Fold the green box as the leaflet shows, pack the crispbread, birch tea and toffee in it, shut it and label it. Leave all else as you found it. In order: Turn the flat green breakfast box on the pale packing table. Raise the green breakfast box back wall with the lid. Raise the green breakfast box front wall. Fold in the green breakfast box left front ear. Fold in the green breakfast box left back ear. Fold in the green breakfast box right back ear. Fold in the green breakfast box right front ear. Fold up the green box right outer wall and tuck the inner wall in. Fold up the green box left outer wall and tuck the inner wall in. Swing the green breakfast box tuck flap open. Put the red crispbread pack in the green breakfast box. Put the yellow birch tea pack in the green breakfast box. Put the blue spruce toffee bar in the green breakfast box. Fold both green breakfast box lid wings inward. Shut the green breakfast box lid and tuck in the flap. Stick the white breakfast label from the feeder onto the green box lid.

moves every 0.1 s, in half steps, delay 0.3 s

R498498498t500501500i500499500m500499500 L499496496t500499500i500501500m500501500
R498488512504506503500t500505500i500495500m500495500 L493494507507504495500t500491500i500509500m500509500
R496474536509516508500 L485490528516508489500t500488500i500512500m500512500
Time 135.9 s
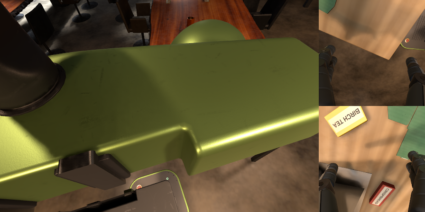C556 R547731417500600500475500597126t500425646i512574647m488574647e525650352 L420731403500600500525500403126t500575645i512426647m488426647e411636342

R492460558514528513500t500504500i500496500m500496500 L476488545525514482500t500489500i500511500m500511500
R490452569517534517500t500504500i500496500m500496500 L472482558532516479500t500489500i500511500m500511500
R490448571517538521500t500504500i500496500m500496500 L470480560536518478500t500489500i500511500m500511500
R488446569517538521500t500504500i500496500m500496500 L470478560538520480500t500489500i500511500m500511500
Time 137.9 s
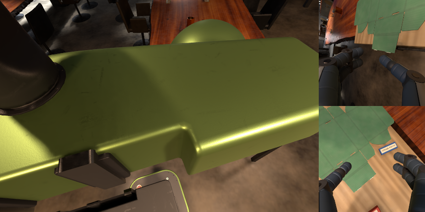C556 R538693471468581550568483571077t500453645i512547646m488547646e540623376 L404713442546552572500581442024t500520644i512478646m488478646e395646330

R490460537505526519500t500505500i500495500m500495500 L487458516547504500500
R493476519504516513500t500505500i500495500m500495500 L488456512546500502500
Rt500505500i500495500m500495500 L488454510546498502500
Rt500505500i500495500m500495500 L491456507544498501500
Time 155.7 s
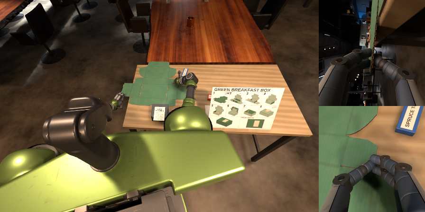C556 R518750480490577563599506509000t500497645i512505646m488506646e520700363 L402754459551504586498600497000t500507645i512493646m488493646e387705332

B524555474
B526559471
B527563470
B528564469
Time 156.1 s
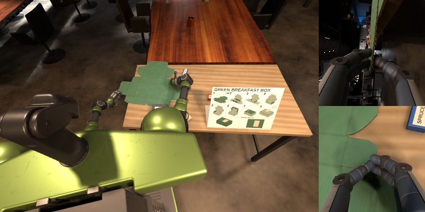C556 R512750480493577564600506504000t500497645i512505646m488506646e508700363 L394754465556504583498600497000t500507645i512493646m488493646e374705339

Lt500479488m500518491 B529565469
B529565469
B528564469
B527562470
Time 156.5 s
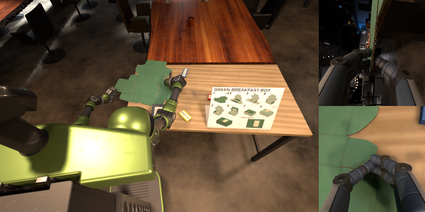C556 R502750480499577564600505495000t500497645i512505646m488506646e488700363 L384755476563504578498600497000t500507645i512493646m488493646e352705351

B526559472
B524555474
B522550476
B519544479
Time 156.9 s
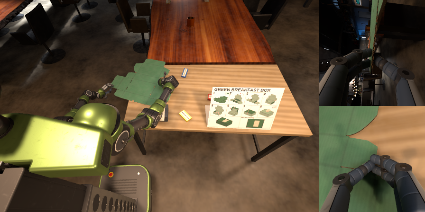C556 R490750481505577564599505485000t500497645i512505646m488506646e463700367 L372755489571504571498600497000t500507645i512494646m488493646e326705370

B516537483
B513530486
B509523489
B506514493
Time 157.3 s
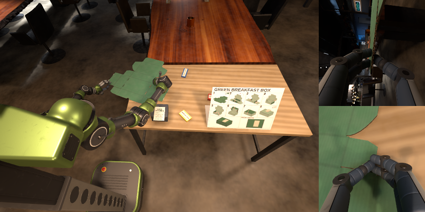C556 R482750483510577563597505478000t500497645i512505646m488506646e448700370 L365755499575503566498600498000t500507645i512494646m488493646e312705382

R501498496 B502506497
hold
hold
hold
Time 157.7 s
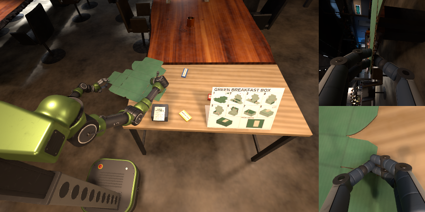C556 R479750484512577563597505476000t500497645i512505646m488506646e443700371 L362755503577503564498600498000t500507645i512494646m488493646e308705386

hold
hold
hold
hold
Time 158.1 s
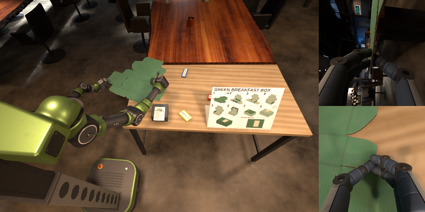C556 R480750483511577563597506476000t500497645i512505646m488506646e443700371 L363754502577504564497600498000t500507645i512494646m488493646e308705387

hold
hold
hold
hold
hold
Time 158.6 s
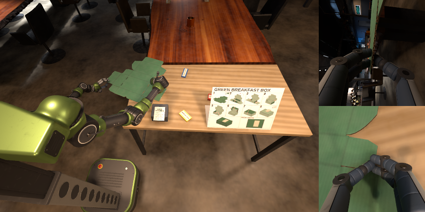C556 R480750483512577563597505476000t500497645i512505646m488506646e443700371 L363755502577504564497600498000t500507645i512494646m488493646e308705387

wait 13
B501504497
B503510492
B505516487
B507521484
B508527480
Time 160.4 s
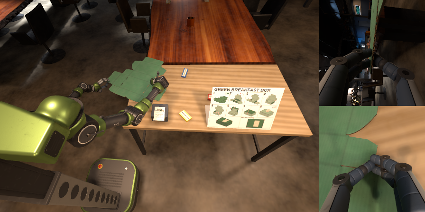C556 R480750483512577563597506475000t500497645i512505646m488505646e443700371 L363754503577504563497600498000t500507645i512494646m488493646e307705387

B510533475
Lm500519490 B512537471
B513542467
B515546464
